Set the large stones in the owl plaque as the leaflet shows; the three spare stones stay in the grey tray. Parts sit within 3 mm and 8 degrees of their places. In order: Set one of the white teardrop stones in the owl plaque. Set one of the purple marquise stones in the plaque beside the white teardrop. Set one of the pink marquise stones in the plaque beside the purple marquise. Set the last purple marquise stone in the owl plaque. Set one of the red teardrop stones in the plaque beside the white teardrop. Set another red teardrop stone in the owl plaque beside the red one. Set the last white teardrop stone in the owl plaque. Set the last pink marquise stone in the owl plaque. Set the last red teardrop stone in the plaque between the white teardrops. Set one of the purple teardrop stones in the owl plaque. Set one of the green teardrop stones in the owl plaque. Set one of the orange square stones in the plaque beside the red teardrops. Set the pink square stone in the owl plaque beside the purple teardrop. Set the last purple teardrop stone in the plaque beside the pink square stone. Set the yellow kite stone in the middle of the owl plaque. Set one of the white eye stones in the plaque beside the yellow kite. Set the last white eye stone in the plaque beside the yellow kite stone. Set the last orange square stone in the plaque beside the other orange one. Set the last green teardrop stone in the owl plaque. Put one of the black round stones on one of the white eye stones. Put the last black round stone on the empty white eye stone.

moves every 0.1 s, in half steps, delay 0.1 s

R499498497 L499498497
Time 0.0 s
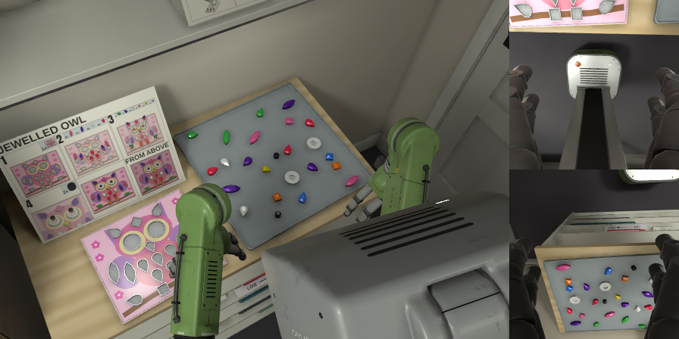C556 R584741387500600500413500450126t518426647i518574647m482574647r482426647e571703316 L487744349500600500587500550126t518574647i518426647m482426647r482574647e485699275

L501498498
Re499514502
Re502518507 Le500498500
R501498498
hold
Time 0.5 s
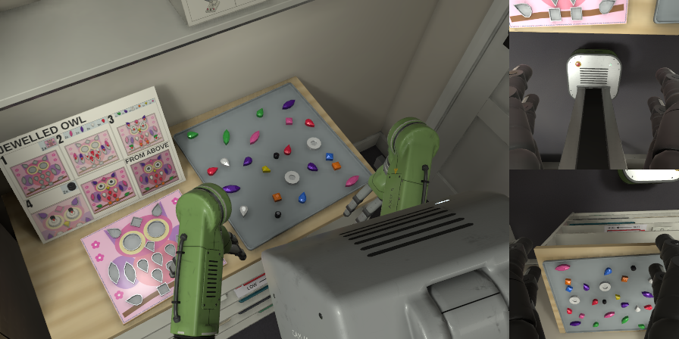C556 R584741387500600500413500450126t518426647i518574647m482574647r482426647e571706317 L487744350500600500587500550126t518574647i518426647m482426647r482574647e485699275

hold
hold
B500500501
B500497506
B499492515
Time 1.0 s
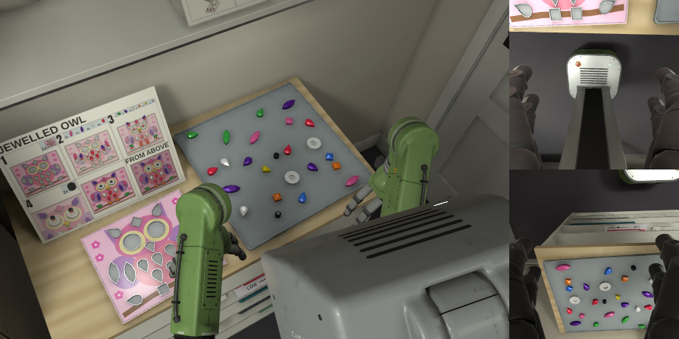C556 R584741388500600500414500450126t518426647i518574647m482574647r482426647e571705317 L487744349500600500586500550126t518574647i518426647m482426647r482574647e485698275

B498487526
B498482536
B498477545
B498473554
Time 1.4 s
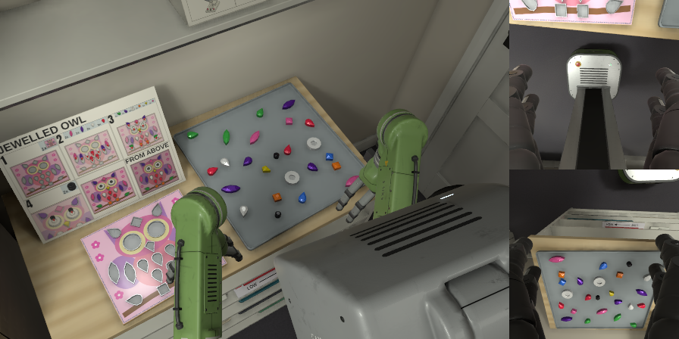C556 R578741395500600500419500441126t518426647i518574647m482574647r482426647e573705323 L485744347500600500581500559126t518574647i518426647m482426647r482574647e491698272

B497469562
B497466568
B497463574
B498461578
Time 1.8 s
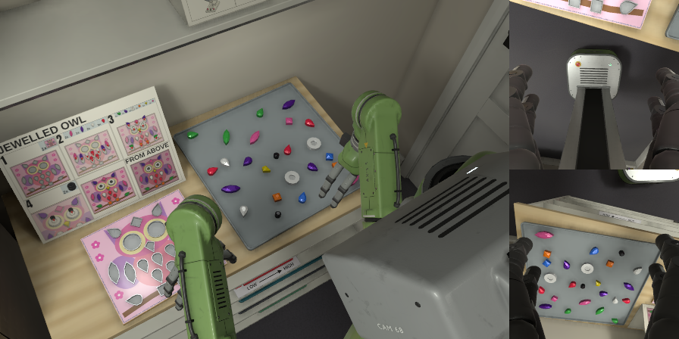C556 R565741407500600500432500427126t518426647i518574647m482574647r482426647e573705336 L483744342500600500568500573126t518574647i518426647m482426647r482574647e503698270

B498459581
B498458582
B497458583
B497459582
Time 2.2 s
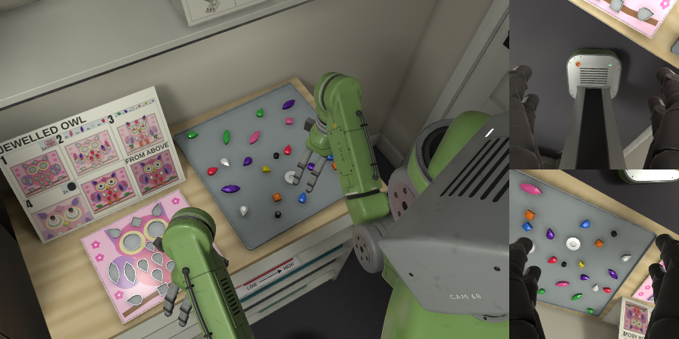C556 R546741418500600500452500413126t518426647i518574647m482574647r482426647e571705351 L482744336500600500549500587126t518574647i518426647m482426647r482574647e518698270

L500500497 B498461579
B498463574
B497465570
B497468563
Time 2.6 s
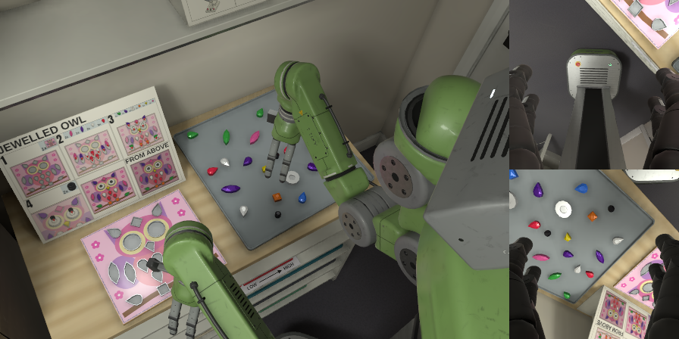C556 R526741424500600500472500404126t518426647i518574647m482574647r482426647e565705364 L482744329500600500528500596126t518574647i518426647m482426647r482574647e532699273

B498472555
B498477547
B498482538
B499486528
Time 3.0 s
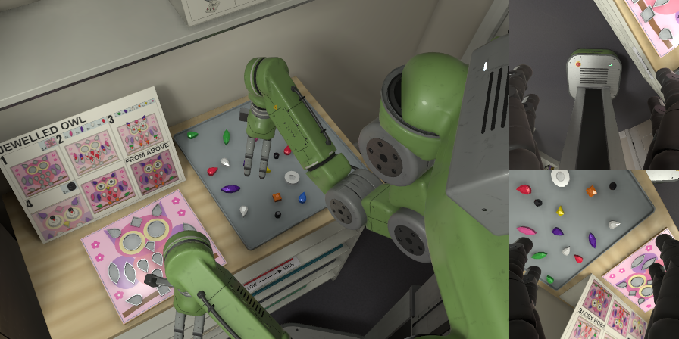C556 R513741425500600500486500401126t518426647i518574647m482574647r482426647e561705371 L483744326500600500514500599126t518574647i518426647m482426647r482574647e540699277

B499491518
hold
hold
hold
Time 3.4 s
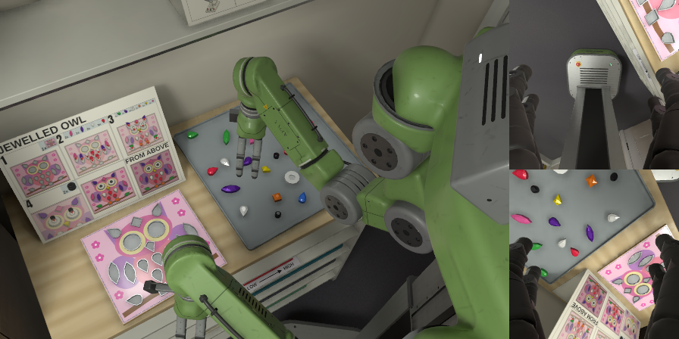C556 R510741425500600500489500401126t518426647i518574647m482574647r482426647e559705373 L483744325500600500511500599126t518574647i518426647m482426647r482574647e542699278

R501502497 L501502497 B500500501
R502514499e498514501 L502514499e500514500
R503530501e500530500 L503530501e500530500
R503544501e500544500 L502544499e502544499
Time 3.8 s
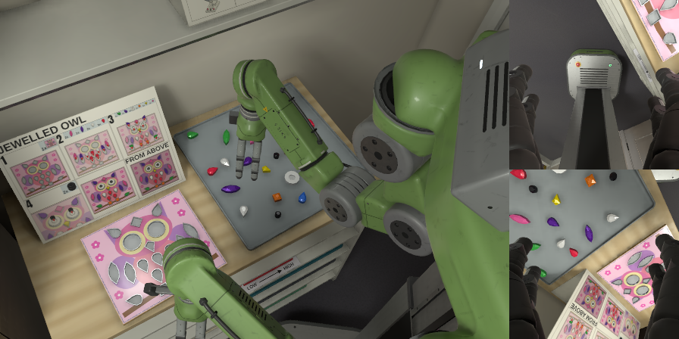C556 R509744425500600500489500401126t518426647i518574647m482574647r482426647e559709373 L483747324500600500511500599126t518574647i518426647m482426647r482574647e542702278

R502550499e500550500 L502550499e500548500
R501550497e500552500 L501552497e500550500
R503546495e500548500 L501548497e500548500
R503544497e500544500 L501542497e500546500
